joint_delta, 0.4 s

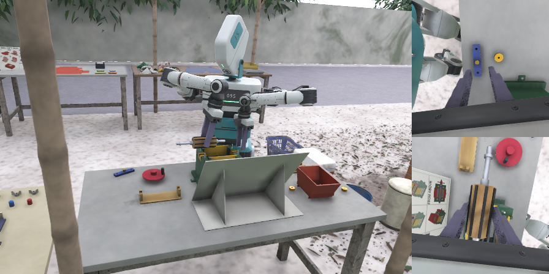R joints 116 16 -103 77 -74 97 127, 519 -111 220, 8 -19 -98, -93 -36 -1, 54. L joints 107 26 -99 135 100 -79 46, 262 74 103, 0 0 -100, 87 50 0, 39. Torso joints 290. Base. Camera 1764 -42 748, -93 -5 -37, -7 100 5

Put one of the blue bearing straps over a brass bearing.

R494443516575521476631490 L456492457522425525482500 B500500500
